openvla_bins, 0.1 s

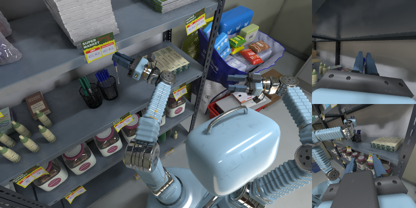R 335 -96 843, -97 -9 21, 20 -79 58, 50. L -161 -192 760, -89 -44 -9, 28 -69 67, 11. Camera 1620, -3 -62 -78

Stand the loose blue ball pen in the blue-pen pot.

128 128 128 128 128 128 135 122 124 129 134 128 125 0
